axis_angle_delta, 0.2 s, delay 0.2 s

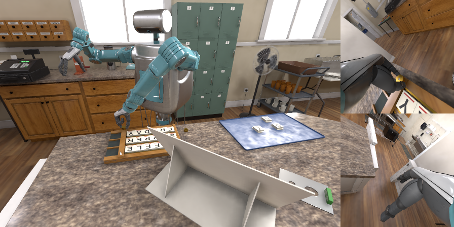R 421 -342 314, 0 0 -100, 100 0 0, 96, tips 15 -12 123, 21 106 124, 4 106 125. L 408 32 55, 0 0 -100, -33 94 0, 9, tips 16 -30 125, 15 -65 125, 7 -43 64. Base. Camera 864 675 542, -72 -51 -48, -57 82 -1

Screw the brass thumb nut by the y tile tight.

right position: 0.0 0.0 0.0; thumb: 0.0 0.0 0.0
left position: 0.1 -0.1 0.1; rotation: -0.03 0.03 -1.00 11.3; gripper: 0.0; thumb: 0.0 -1.0 -0.3; index: 0.2 0.9 -0.2; middle: 0.0 -0.1 -0.1
base: 0.0 0.0 0.0
